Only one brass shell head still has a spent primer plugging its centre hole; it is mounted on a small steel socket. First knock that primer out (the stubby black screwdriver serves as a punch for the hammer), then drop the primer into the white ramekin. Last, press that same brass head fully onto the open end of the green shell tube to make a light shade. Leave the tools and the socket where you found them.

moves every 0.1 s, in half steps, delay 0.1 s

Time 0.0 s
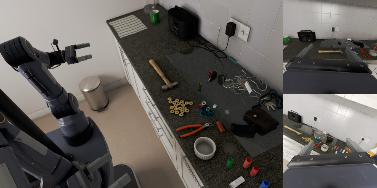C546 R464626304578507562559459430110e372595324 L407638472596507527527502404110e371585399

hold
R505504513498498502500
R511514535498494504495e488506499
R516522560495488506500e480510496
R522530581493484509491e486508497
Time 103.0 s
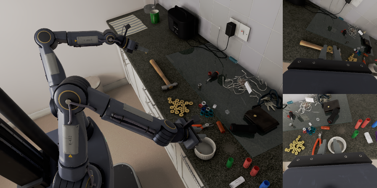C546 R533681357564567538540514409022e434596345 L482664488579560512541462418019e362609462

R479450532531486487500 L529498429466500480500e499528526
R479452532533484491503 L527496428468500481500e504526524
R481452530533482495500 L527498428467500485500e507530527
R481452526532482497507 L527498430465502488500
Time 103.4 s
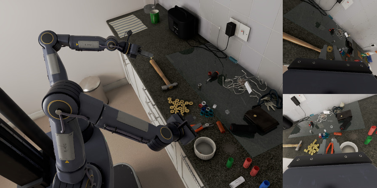C546 R529670364563550559551531420022e432591335 L489664473587549498535437431019e362615468

R479454526532482501500 L525500432462504494500e517540532
R477454526534480503504 L523500434462506498500e521546534
R477454526534480503500 L523498436464508498500e525546533
R480456522530482503504 L523498436464508500500e527548531
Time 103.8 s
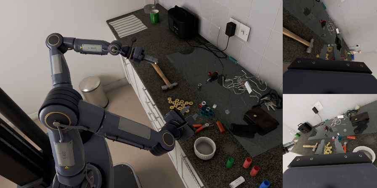C546 R524661371553534578561549438033e434589326 L495664459588543483530419450019e365623474

R480460520528484503500 L520498438464508500500e529554531
R482466518524486502500 L521500436462508500500e533558529
R489476511518488502500 L522498440464508500500e536552524
R491484505510492501500 L522498438464508500500e538556522
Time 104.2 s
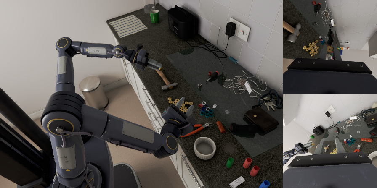C546 R521653375543519588566561455037e437589322 L500664445587536466528408473019e371634481

R496494502504498498500 L521496436462508500500e538562522
R496496500502500498500 L520496438462508500500e545560517
L520498440464508502500e545558513
L520500440465510507500e547558509
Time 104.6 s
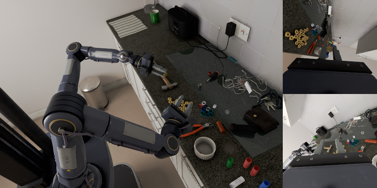C546 R520651376541516590567562459037e438590322 L505664432584525452528404498019e380646485

L518498440467512513500e552552503
L516498443468514515500e550548499
L516500445470514515500e553550495
L516500445470514517500e551550493
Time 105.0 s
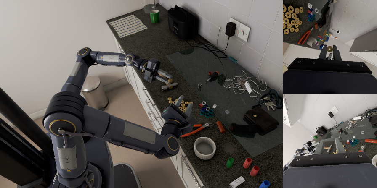C546 R520652376541516590567562459037e438590322 L509664420577519439538409519019e390657486

L516498445470514517500e553554489
L516498443470516517500e558558484
L516498445470516517500e556556480
L515500447470514517500e555558475
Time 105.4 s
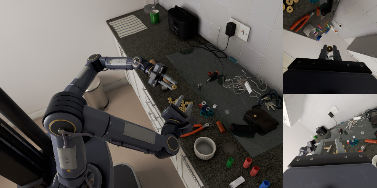C546 R520651376541516590567562459037e438590322 L513664408567514427552421533019e402669483

L515498447470514517500e551556473
R498500498 L515498447470514517500e551554469
L515496447470514517500e552556463
L516494445472514515500
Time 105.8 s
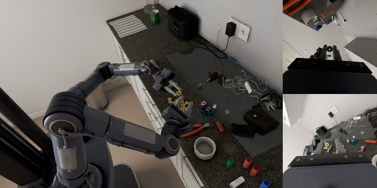C546 R520652376541516590567562458037e438590322 L517664397557504418566438543019e413681478

L514486443475512514500
L511480447483508510500e540522466
L506476458e528508477
L501480474498500500500
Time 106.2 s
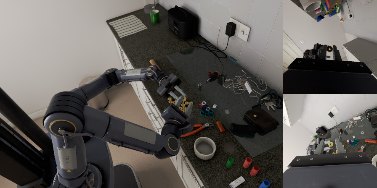C546 R520652376541516590567562459037e438590322 L520661386551496414574451546019e423688470

L497488488
hold
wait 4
L498500502
hold
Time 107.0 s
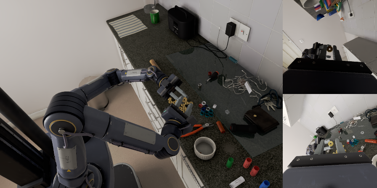C546 R520652376541516590567562459037e438590322 L520659383551496414574451546019e425688468

hold
R498498500
hold
R498500502
R499508514
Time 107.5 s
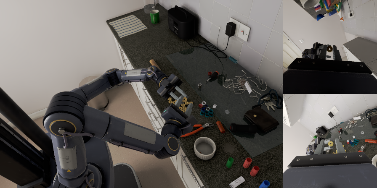C546 R520652376541516590567562459037e438590322 L520660384551496414574451546019e425688469

R499514526
R499516528 L498498500
R500514522
R498514518500500502500
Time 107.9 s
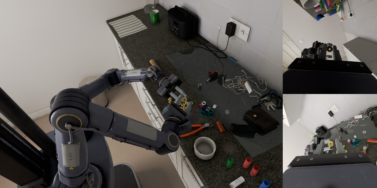C546 R521655381541516590567562458037e439591326 L520660384551496414574451546019e425688469

R496512516
R497506510500500500500
hold
hold
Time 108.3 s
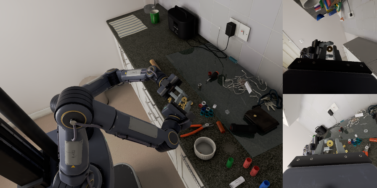C546 R521657384541516590566562458037e441592328 L520660384551496414574451546019e425688469

R496498498500500500463
hold
hold
hold
hold
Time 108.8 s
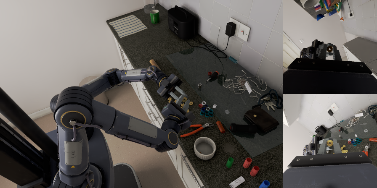C546 R520657384541516590566562458021e441592328 L520660384551496414574451546019e425688469

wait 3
L498498498500500500517
hold
hold
R498498500
hold
hold
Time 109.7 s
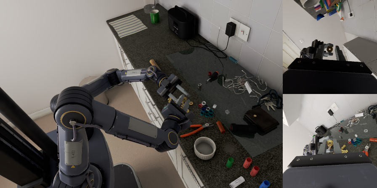C546 R520657384541516590566562458021e441592328 L520659383551496414574452546036e425688469

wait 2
R500484480
R504474460498502498500
R513482447490508499500e484490476
R522498444480514498500e479490488 L496500502
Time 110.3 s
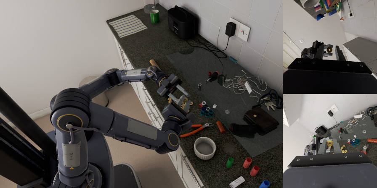C546 R521654380542516589566562458021e439591325 L520659384551496414574452546036e425688469

R527512446474520497500 L488500519
R529524449470522497500 L476500538
R527526452470522499500 L464500555
R527526452470524499500e484500520 L457502568
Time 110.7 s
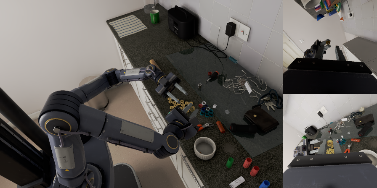C546 R527657368553531579560551439021e435589323 L518660388551496414574452547036e422689471

R529526451470524497500e487502529 L457502572
R529526449470524499500e493504533 L459502566
R530526445470522503500e497506534 L467502549
R528530444469522507500e502510536 L477500534
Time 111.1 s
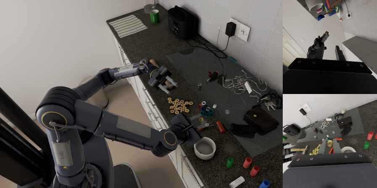C546 R534663358566546560548535420021e432589327 L509660403551496414574452547036e410692477

R528530444471520511500e510516543 L488500515
R528530441472520515500e517522554
R528532441472520515500
R528532441472520515500
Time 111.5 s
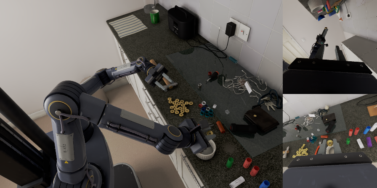C546 R540669346569562537533519408021e434592336 L506661407551496414574452547036e406693478

R530544443472520515500 L498498498
R529558451477516514500
R527572471485510509500
R523576488e553538517
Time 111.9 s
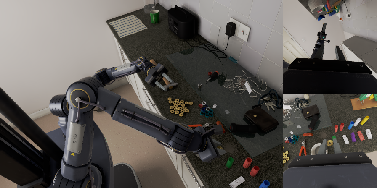C546 R547679334564575514519503402021e443601350 L506661407551496414574452547036e406693478

R516562498498502500500e542528506
R510544499e528518499
R504522500
hold
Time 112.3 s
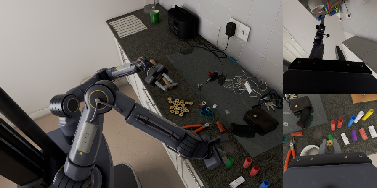C546 R551693333564577510516500401021e452608351 L506661407551496414574452546036e406693478

hold
hold
hold
R504500500494500499500
R512500503486500499500
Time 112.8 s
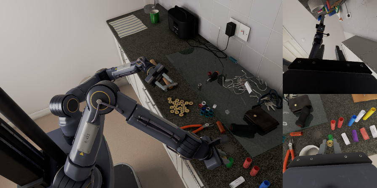C546 R551694333564576510516500401021e452608351 L506661407551496414574452546036e406693478

R520502506478500496500
R523502506474500495500
R521502506476500496500
R518500504478500496500
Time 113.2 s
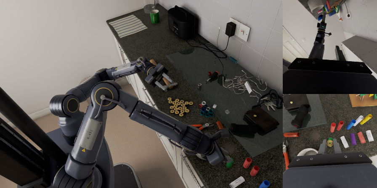C546 R555695334565576499516485402021e452615359 L506661407551496414574452546036e406693478

R512502501484500496500
R508504501492500497500
R502508498
R500510498
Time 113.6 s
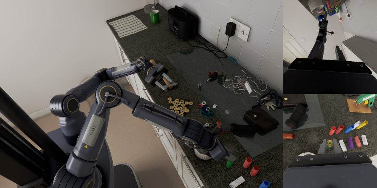C546 R559696335567574490516473405021e452621366 L506661407551495414574452546036e406693478

R498506498500500500500
hold
hold
hold
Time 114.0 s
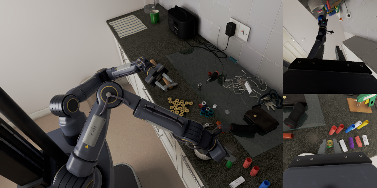C546 R559697335567574490516473405021e452622366 L506661407551495414574452546036e406693478

R498500496
R499500494
R501498494
R501498494498500500500
R499498494
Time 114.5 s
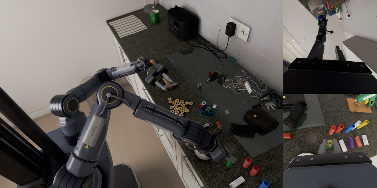C546 R559697335567574490516473405021e453622366 L506661407551495414574452546036e406693478

R498500496500500500500
R498500496504500500500
R498500496506500501500
R498498496508500501500
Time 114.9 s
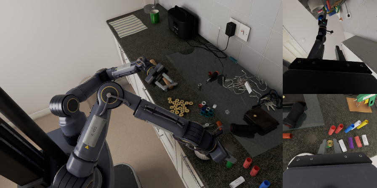C546 R559697334567574491516474405021e453621365 L506661407551495414574452546036e406693478

R498498498508500501500
R498498498508500501500
R498500498508500501500
R498500498508500501500
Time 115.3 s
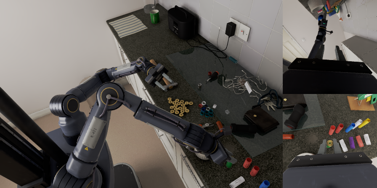C546 R559697334566575495516479403021e454619362 L506661407551495414574452546036e406693478

R498500498508500503500
R498498498508500503500
R500498498508500501500
R498498498508500501500e507498493
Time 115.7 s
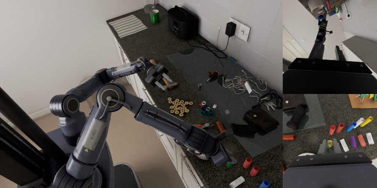C546 R559697334565576499516485402021e455617359 L506661407551496414574452546036e406693478

R498500496508500501500
R498500496508500501500
R498500498510500501500
R498502498510500501500
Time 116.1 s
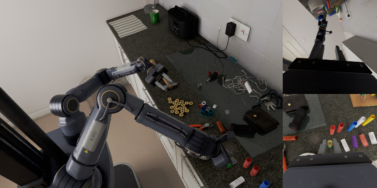C546 R559697333565576504516491402021e457615356 L506661407551495414574452546036e406693478

R498502498510500501500
R498500498510500503500
R498502498508500503500
hold
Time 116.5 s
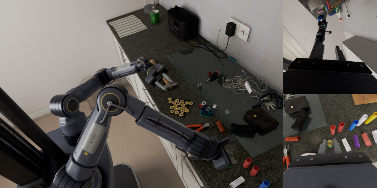C546 R559697333564577509516499401021e458613352 L506661407551496414574452546036e406693478

R498506498
hold
R498498500
hold
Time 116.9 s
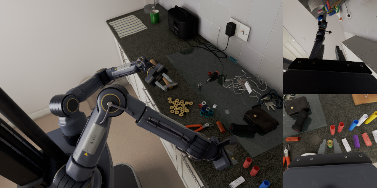C546 R559697333564576510516499401021e459613351 L506661407551495414574451546036e406693478

hold
R498500498
hold
hold
R498496498
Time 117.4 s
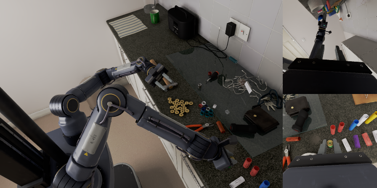C546 R559697333564577510516499401021e458613352 L506661407551495414574452546036e406693478

R498494498498498500500
R498494500492498499500
R498496502486500497500
R498498504478502496500
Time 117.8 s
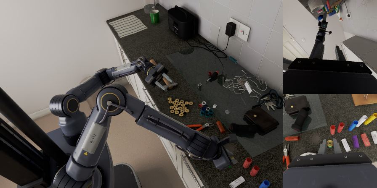C546 R559696333564577507517496402021e458613353 L506661407551496414574452546036e406693478

R498500502474500495500
R498498504474500495500
R498498502480500496500
R498500502486500497500
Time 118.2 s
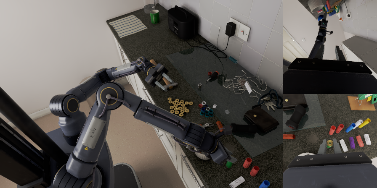C546 R559696334566575494516477404021e454618362 L506661407551496414574452546036e406693478

R498504498
R498504496498500500500
hold
hold
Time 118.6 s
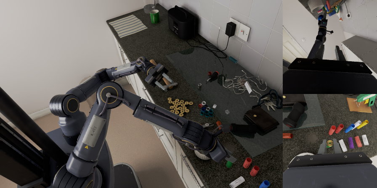C546 R559697335567574490516473405021e453621365 L506661407551496414574452546036e406693478

hold
R500498498
R500498496498502500500
R499498494
R499498494
R499498494502500500500
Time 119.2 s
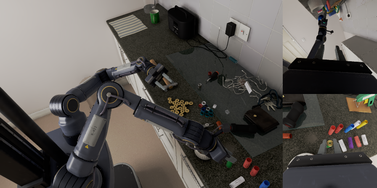C546 R559697334567574489515472405021e453622366 L506661407551495414574452546036e406693478

R500498496506500501500
R500498498508500501500
R498500498508500501500
R498500498508500501500
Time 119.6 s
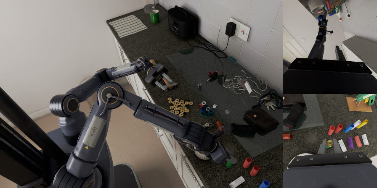C546 R559697334566574491515475404021e454620364 L506661407551495414574452546036e406693478

R498498498508500501500
R498498498506500501500
R498498498506500501500
R498500498508500501500
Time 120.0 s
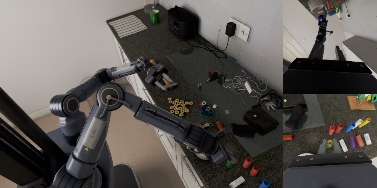C546 R559697334566575495515481403021e455618361 L506661407551495414574452546036e406693478

R498500498508500501500
R498500496508500501500
R498500496508498501500
R498500498510500503500
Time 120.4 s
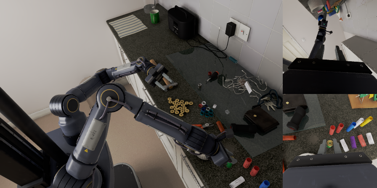C546 R559697333565576500515486402021e456616358 L506661407551495414574452546036e406693478

R498500498510500503500
R498500498510500501500e509498489
R498500496510500501500
R498500496508500501500
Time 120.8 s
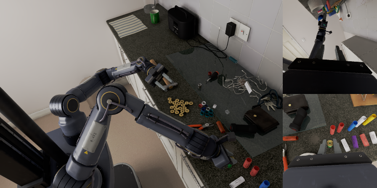C546 R559697333564576505516493401021e457614354 L506661407551496414574452546036e406693478

R500500498508500501500
R498502498508500501500
R498504498
hold
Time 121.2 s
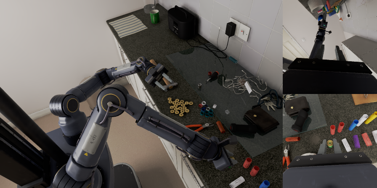C546 R559697333564576510516500401021e459613351 L506661407551495414574452546036e406693478

R498506498
R498508498
R498498498
hold
